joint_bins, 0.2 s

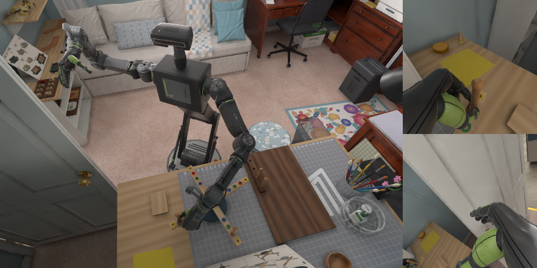R joints 82 86 -20 112 -77 85 -89, 372 -337 1386, 40 77 -49, 84 -52 -13, 96, tips 15 -12 123, 21 106 124, 4 106 125, -13 107 122, -28 104 102. L joints 64 45 -59 62 91 -47 24, 661 273 976, 4 -61 -79, -99 -12 5, 3, tips 15 -33 124, 16 -57 126, 7 -45 63, -11 -43 56, -22 -42 51. Torso joints 464. Base. Camera 854 493 1970, -54 -26 -80, -39 92 -3

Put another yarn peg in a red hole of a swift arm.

128 128 128 128 128 128 128 255 128 128 128 128 128 128 128 128 128 128 128 128 128 128 128 128 128 128 128 128 128 128 5 126 138 130 127 119 130 128 128 128 128 128 128 128 128 128 128 128 128 128
